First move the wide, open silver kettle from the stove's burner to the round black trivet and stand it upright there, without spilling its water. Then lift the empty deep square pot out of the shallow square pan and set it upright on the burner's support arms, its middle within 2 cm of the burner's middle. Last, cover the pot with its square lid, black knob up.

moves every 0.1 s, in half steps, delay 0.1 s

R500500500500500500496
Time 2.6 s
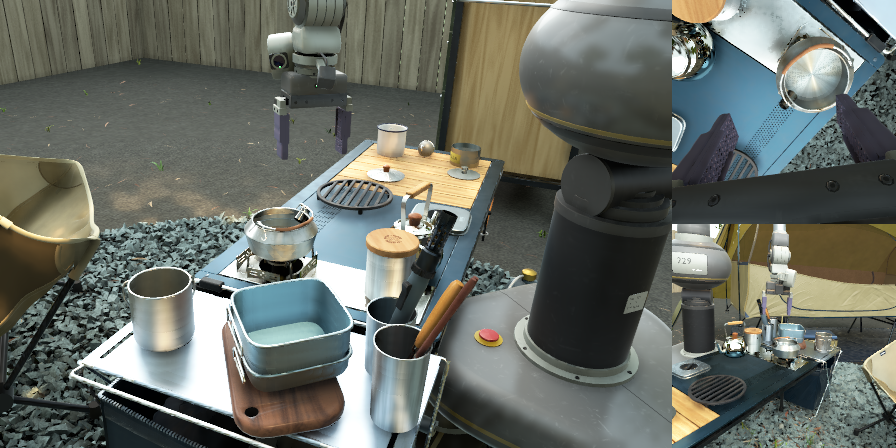C525 R494570474500600500409500460094e516433449

R499500498500502500500
R498504496500506500485
R499508492500516500500
R497514488500526500472
R496520484500534500500
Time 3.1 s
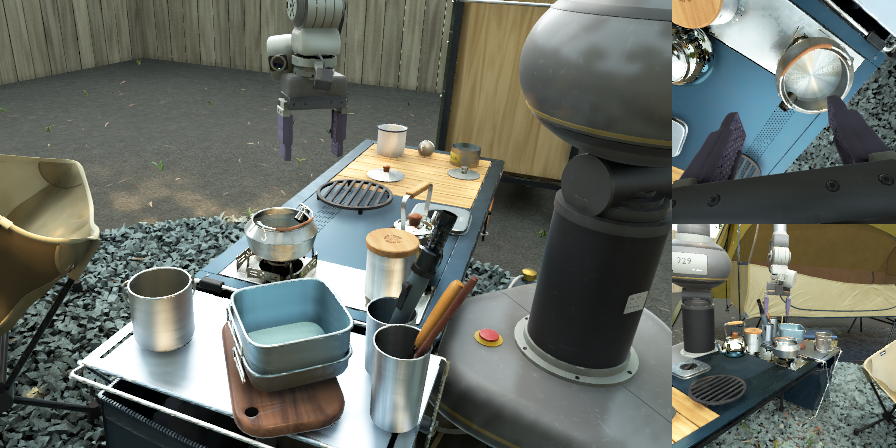C525 R494571473500600500406500467065e516435448

R492524481500542500488
R492526480500546500500
R492526480500548500489
R492526480500546500500
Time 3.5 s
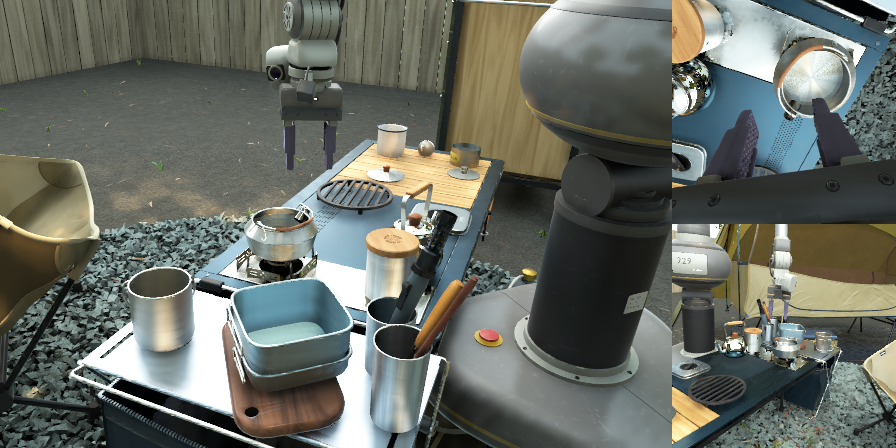C525 R493575470500600500401500488044e515438444

R494528481502546499490
R492528481503546501500
R495530483501546502495
R494530485501548502500e501536476
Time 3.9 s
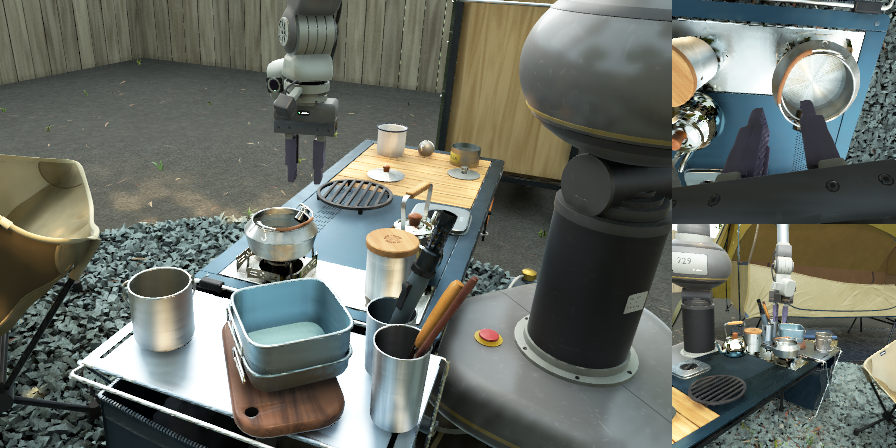C525 R492580467500600500401500515027e515444439

R495532489500548500500e502540473
R496532491500548500500
R500532494500546500500
R499532498500544500500
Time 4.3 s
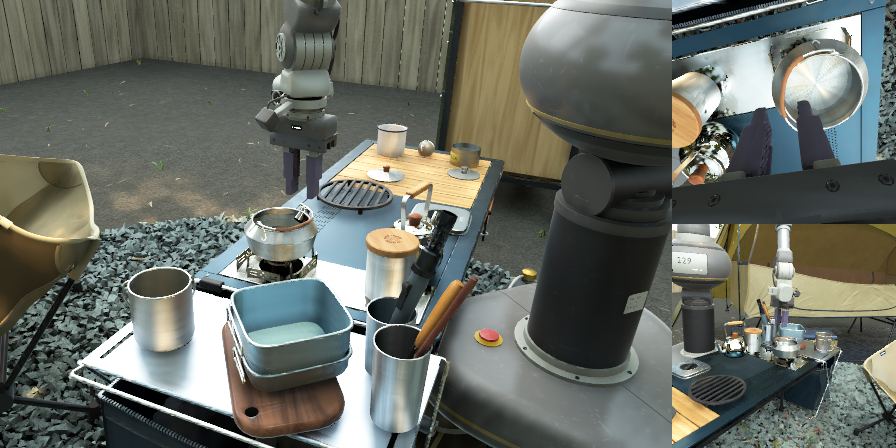C525 R491586465500600500411500545027e516452435

R499532498500542500500
R500530500500534500500
R500528500
R502522499500510500500
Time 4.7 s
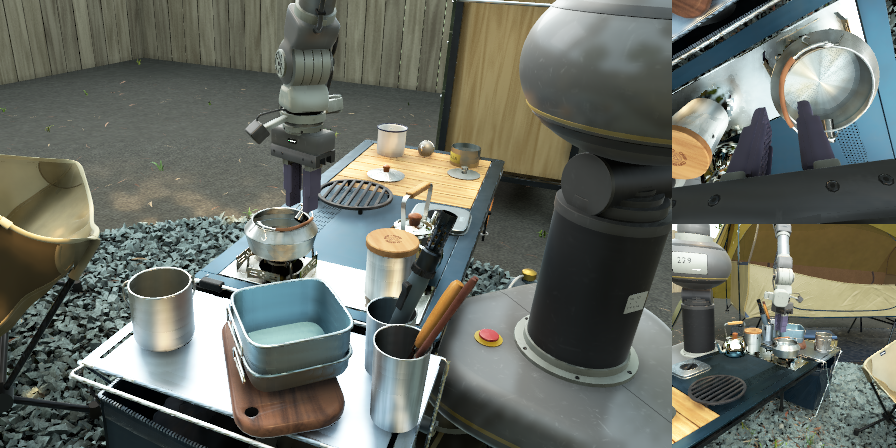C525 R491591465500600500422500563027e516457434

R500512500
hold
hold
hold
R502506499
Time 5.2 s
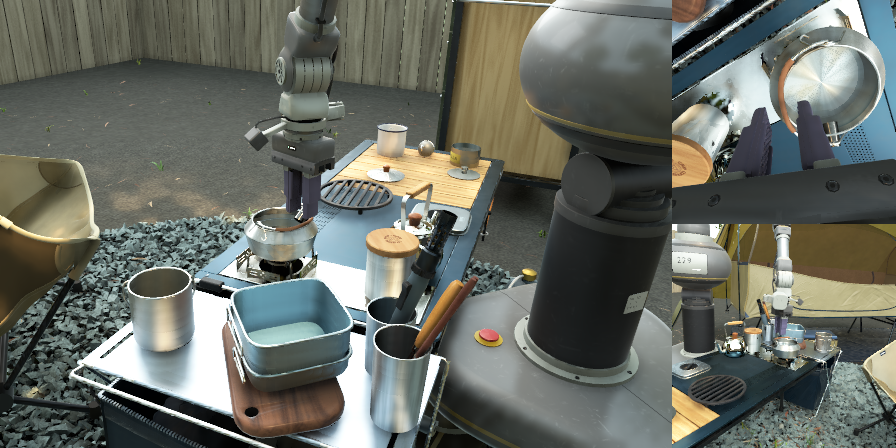C525 R491593465500600500423500564027e516459434

R502514499
R502526499
R502532499
R500530500
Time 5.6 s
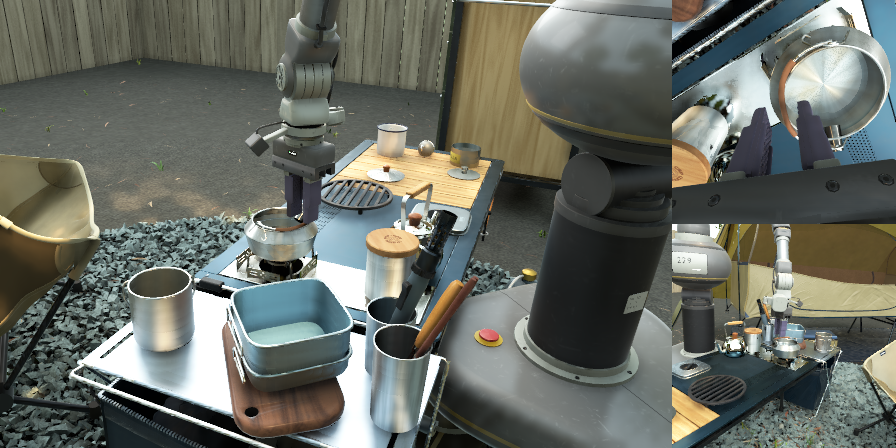C525 R491596464500600500423500564027e516461435

R503522501
R500512500
hold
hold
